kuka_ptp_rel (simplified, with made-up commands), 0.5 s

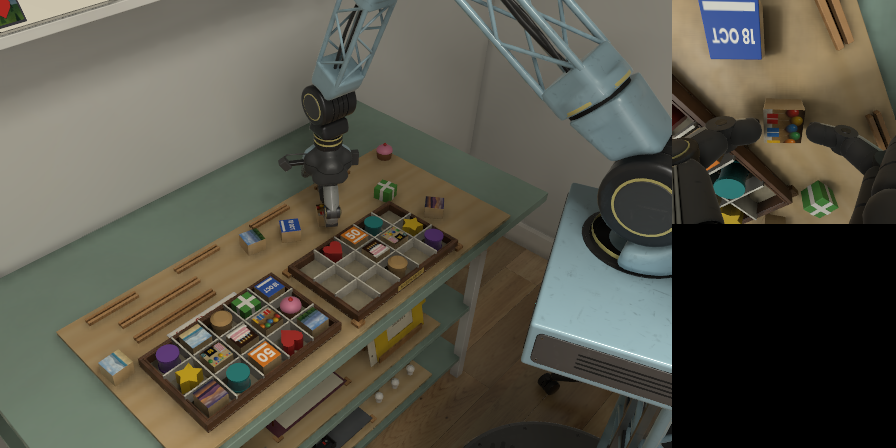R joints 11 48 -9 109 13 22 28, 656 -201 38, 2 -3 -100, 54 -84 4, 44, tips 0 -35 158, 30 124 157, 0 33 160, -30 122 159. Torso joints 558. Base. Camera 170 917 987, 30 -72 -63, -92 -40 2

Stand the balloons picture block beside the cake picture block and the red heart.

GRIP(34.0)
SET_thumb({thumb_x 0.0, thumb_y 3.6, thumb_z 0.1})
SET_middle({middle_x 0.0, middle_y -5.2, middle_z 0.2})
